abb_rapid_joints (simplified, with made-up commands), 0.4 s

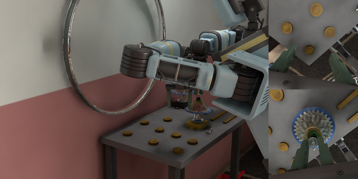R joints 135 35 -97 121 100 -84 -65, 410 -114 168, -1 1 -100, -50 -86 0, 21. L joints 136 37 -97 131 -80 84 -147, 369 124 172, 1 0 -100, -86 -51 -1, 70. Torso joints 345. Base. Camera -356 1330 620, 60 -76 -26, -79 -62 -1
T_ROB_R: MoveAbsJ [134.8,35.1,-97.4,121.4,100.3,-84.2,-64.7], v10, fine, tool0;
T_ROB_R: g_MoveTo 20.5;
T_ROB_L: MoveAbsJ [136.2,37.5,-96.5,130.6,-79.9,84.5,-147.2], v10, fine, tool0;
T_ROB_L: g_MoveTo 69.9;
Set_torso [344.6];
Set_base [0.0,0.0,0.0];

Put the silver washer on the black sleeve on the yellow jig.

T_ROB_R: MoveAbsJ [135.6,35.0,-98.7,121.7,100.3,-83.1,-64.7], v20, fine, tool0;
T_ROB_R: g_MoveTo 9.1;
T_ROB_L: MoveAbsJ [136.4,37.5,-96.4,130.6,-79.7,84.6,-147.2], v10, fine, tool0;
Set_torso [343.6];
